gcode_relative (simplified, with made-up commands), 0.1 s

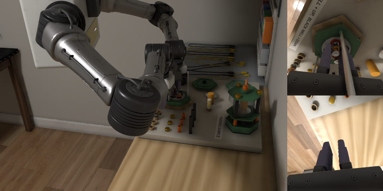R 325 -190 184, 0 0 -100, 94 -34 0, 16. L 388 96 93, 0 0 -100, 96 27 0, 19. Base. Camera 339 -1117 728, -6 87 -48, 100 4 -6

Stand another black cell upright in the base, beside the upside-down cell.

T2 G91 G1 X0.0 Y-0.1 Z0.5 A0.0 B0.0 C0.0 S27.7
